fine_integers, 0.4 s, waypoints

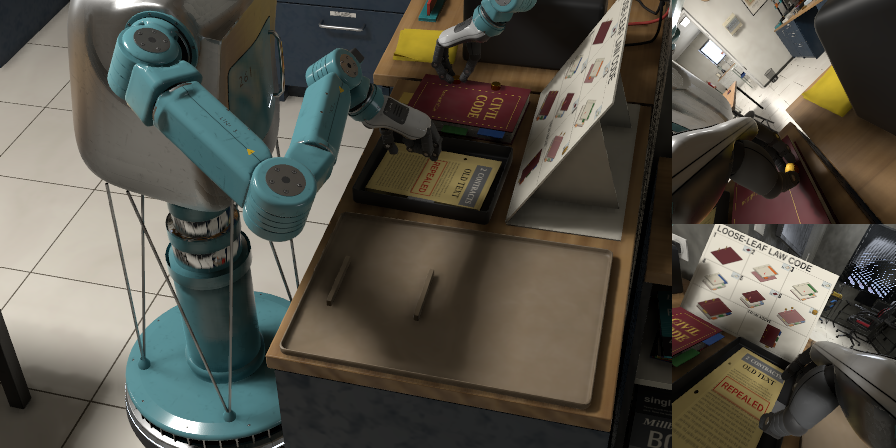R 436 -21 103, 2 33 -94, 100 -6 0, 37, tips 15 11 124, 15 82 126, 6 43 74. L 437 329 46, 0 -1 -100, 100 -1 0, 10, tips 16 -35 124, 24 -60 125, 6 -59 125. Base. Camera 806 -1446 1143, -27 73 -63, 95 30 -5
43621,-2093,10275,-21043,-19859,-3583,3665,1543,1113,12439,1544,8209,12565,645,4349,7411,43657,32877,4647,22319,22060,-98,969,1579,-3500,12360,2375,-6027,12501,574,-5913,12473,0,0,0

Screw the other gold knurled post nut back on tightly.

43608,-2097,10306,-21036,-19858,-3589,3632,1588,1103,12440,1547,8262,12585,627,4352,7371,43664,32839,4652,20759,23630,-19,1108,1564,-3408,12355,2372,-6160,12508,575,-6062,12490,-9,5,0
